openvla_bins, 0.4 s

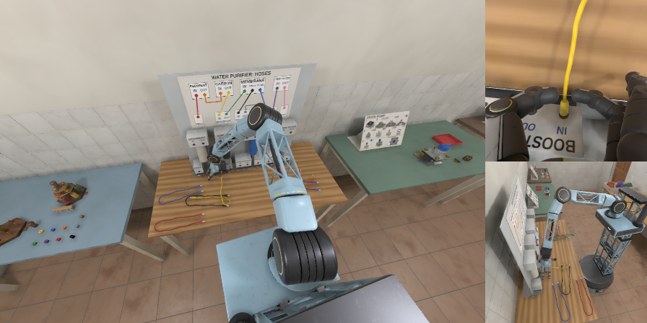R -169 96 1278, 5 52 85, -98 19 -6, 19, tips 0 -24 158, 30 105 171, 0 19 161, -30 105 172. Base. Head -16 50. Camera 1892, 0 -64 -77

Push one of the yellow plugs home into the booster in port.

128 128 128 128 128 128 31 128 131 128 128 139 119 128 127 128 128 138 120 128 128 128 128 128
